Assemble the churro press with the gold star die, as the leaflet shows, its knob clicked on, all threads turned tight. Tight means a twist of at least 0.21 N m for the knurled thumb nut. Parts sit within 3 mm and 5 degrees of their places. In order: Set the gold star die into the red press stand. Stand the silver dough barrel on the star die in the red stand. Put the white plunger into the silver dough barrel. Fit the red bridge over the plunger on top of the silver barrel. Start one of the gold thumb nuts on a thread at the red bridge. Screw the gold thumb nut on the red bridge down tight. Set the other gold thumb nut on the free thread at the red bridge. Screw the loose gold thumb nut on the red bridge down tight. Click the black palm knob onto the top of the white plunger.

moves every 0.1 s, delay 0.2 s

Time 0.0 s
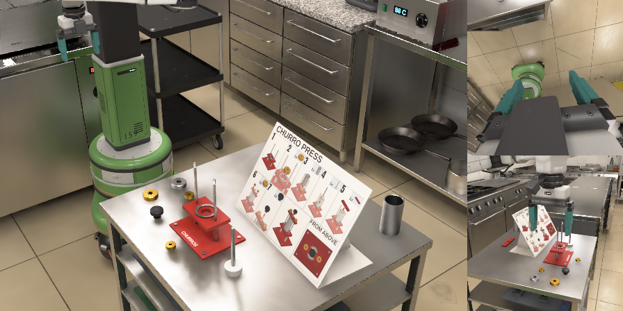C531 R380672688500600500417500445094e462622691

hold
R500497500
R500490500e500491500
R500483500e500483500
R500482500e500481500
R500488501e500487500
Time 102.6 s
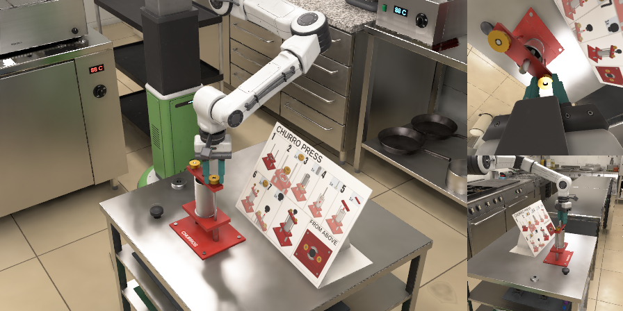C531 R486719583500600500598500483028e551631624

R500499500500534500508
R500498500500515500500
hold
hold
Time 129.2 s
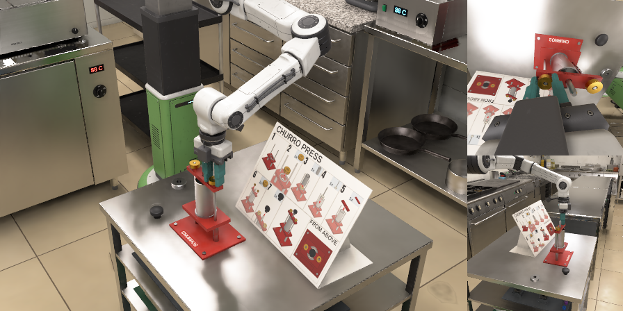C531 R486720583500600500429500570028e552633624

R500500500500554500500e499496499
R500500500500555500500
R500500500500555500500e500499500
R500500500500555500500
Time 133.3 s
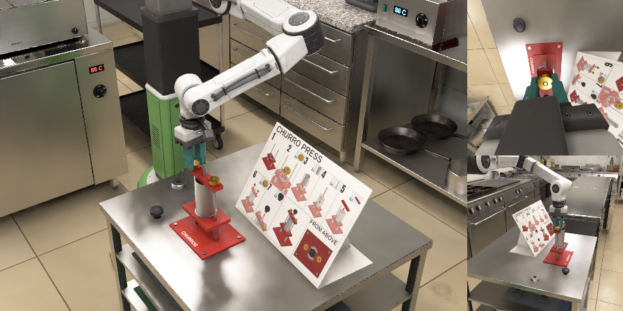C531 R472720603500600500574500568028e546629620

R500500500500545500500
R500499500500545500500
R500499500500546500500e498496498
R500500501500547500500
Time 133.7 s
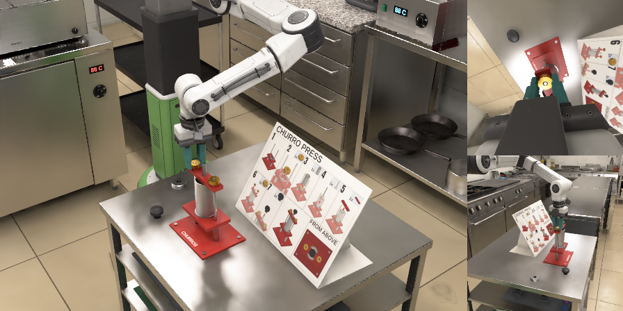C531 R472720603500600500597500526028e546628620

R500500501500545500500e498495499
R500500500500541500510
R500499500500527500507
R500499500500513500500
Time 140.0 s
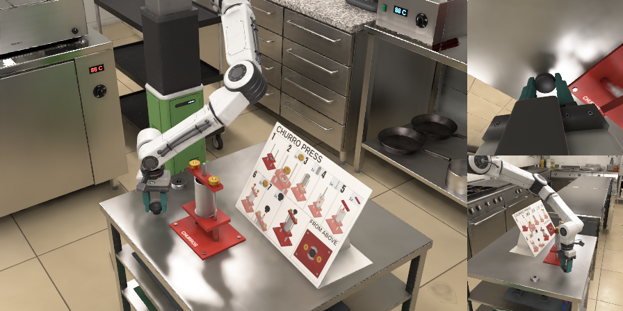C531 R440763613500600500600500496039e509658613

R510446495e519464494
R514447493e521462496
R517448491
R520450489
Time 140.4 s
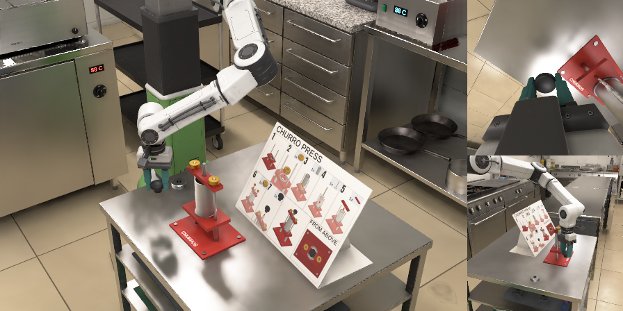C531 R444740611500600500600500496039e517642610

R523451488
R526453486e530467507
R528455485e528465510
R528456484
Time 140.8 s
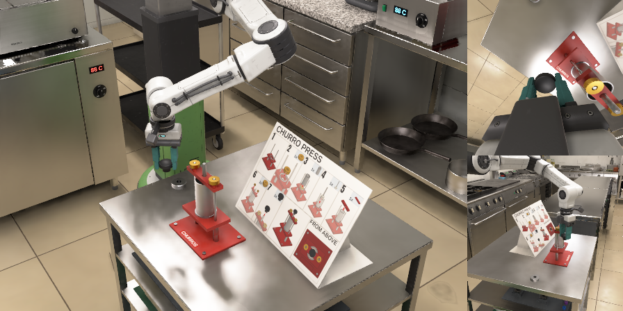C531 R454719606500600500600500496039e530627613

R529456484
R530456484
R530459484e526475518
R530471483e521482516
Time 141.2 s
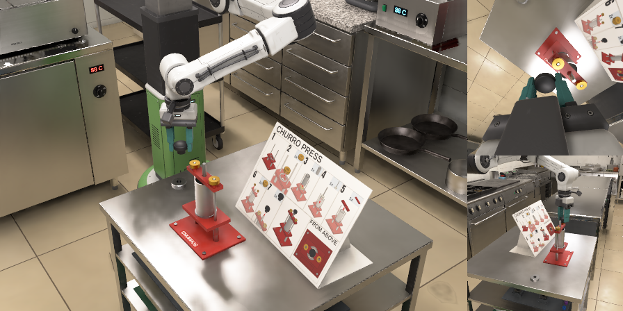C531 R467700600500600500600500495039e543615619

R528487484e518492513
R521512488e512509506
R513533493e505519500
R506536497
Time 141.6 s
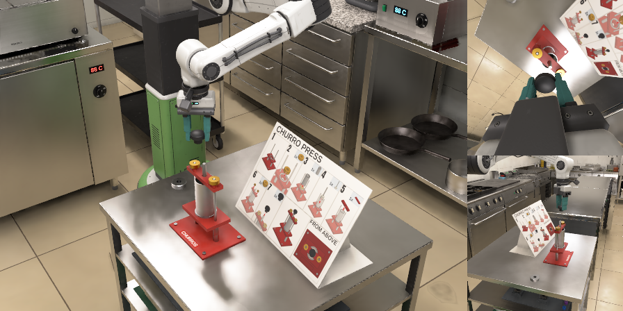C531 R478695593500600500600500495039e550612625

R502526499
R500513501
hold
R499500501
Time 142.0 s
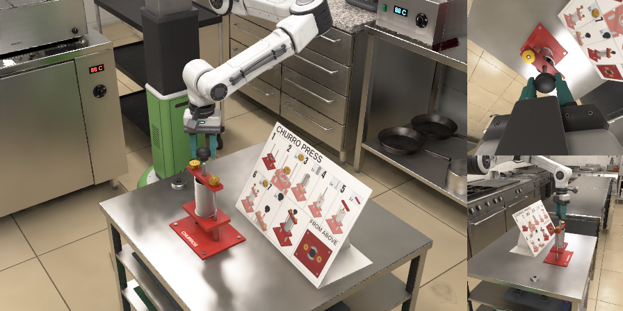C531 R480706593500600500600500496039e551619624

hold
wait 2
R500503500
R500506500
R500509500
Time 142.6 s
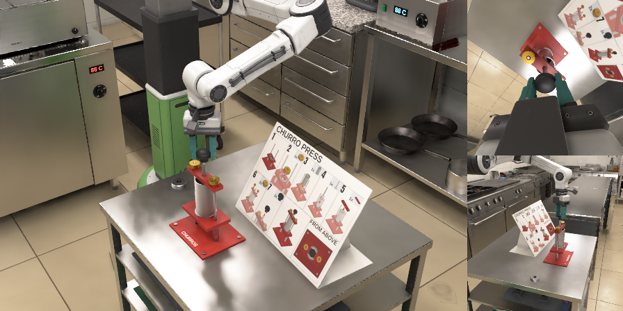C531 R479707593500600500600500495039e550619624

R500509500
R500510500
R499509500
R499505500
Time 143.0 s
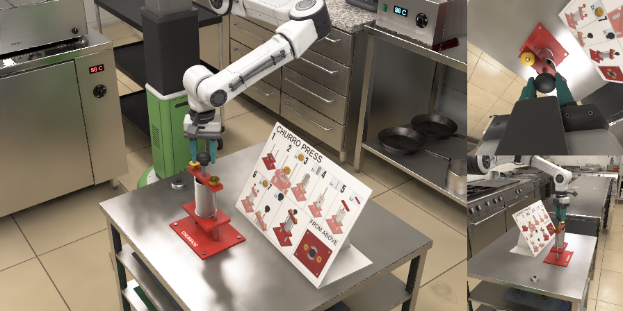C531 R480710593500600500600500495039e550622623

hold
hold
R500507500
R500510500
R500513500e497506498
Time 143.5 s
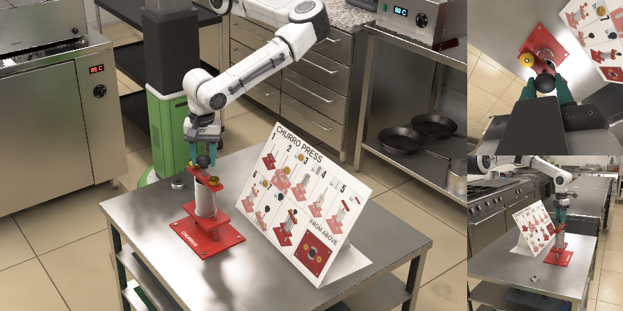C531 R479712593500600500600500496039e550623623

R500515500e497507498
R500517500
R500518500
R500519500
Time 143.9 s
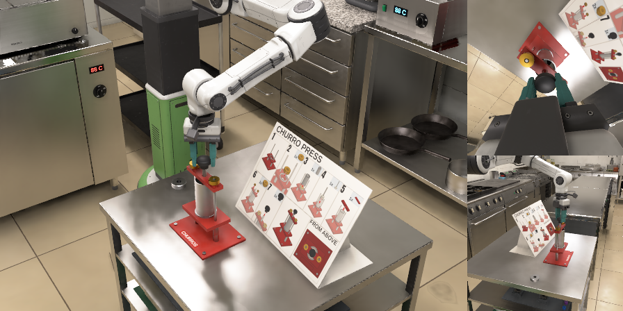C531 R479712593500600500600500496040e549622623

R500518500
R500514500
R500510500
R500509501
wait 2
R500505500
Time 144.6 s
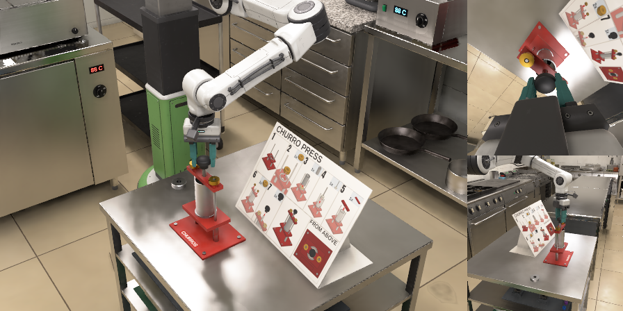C531 R479712593500600500600500496039e550623623

R500502500500500500516
R500501500
hold
hold
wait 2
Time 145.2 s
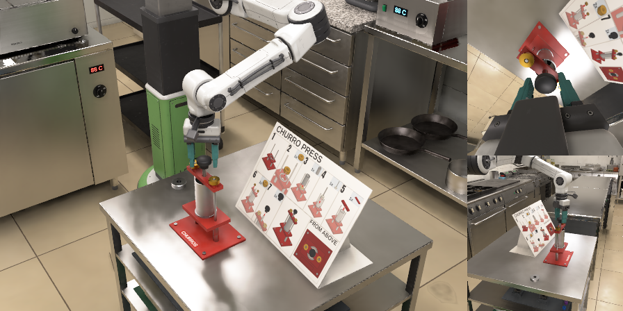C531 R479713592500600500600500496055e550623623

R500498500
R500490501
R500479501e501485502
R501465505e506476506
R502456511500500500538e507471509
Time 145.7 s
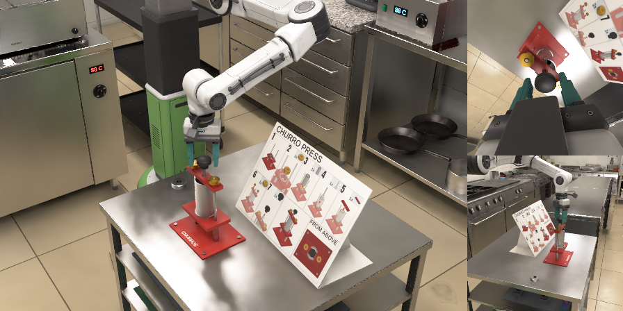C531 R479710593500600500600500496055e550620623

R505460527e514470515
R507470539e517475518
R507480537e515482516
R505487527e509488511
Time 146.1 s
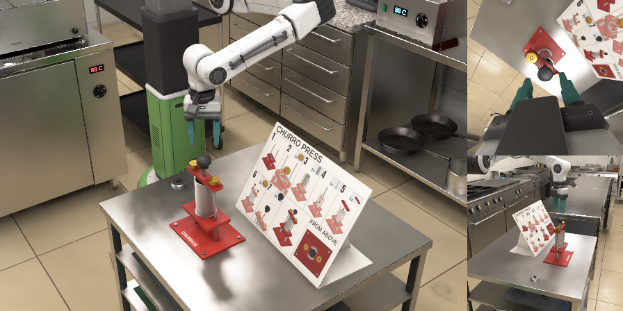C531 R481694600500600500600500496059e555608629

R502494514
hold
R500500500
hold
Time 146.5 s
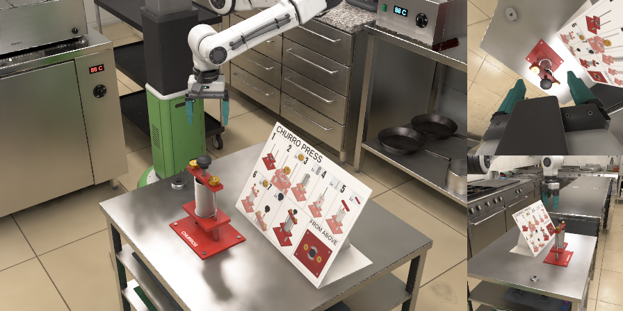C531 R482689610500600499600500496090e558605632

hold
hold
hold
hold
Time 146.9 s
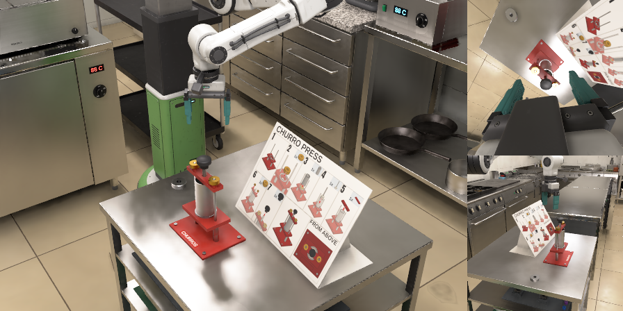C531 R482689610500600500600500496093e558605632

hold
hold
hold
hold
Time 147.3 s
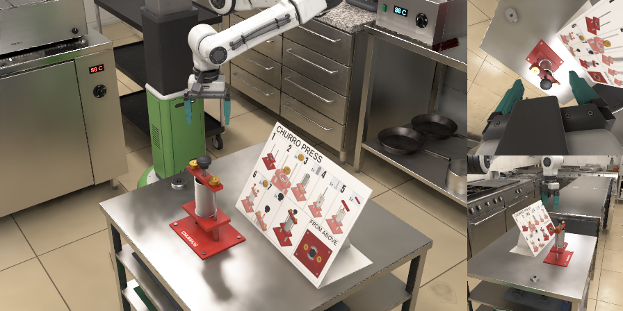C531 R482689610500600500600500496093e558605632

done
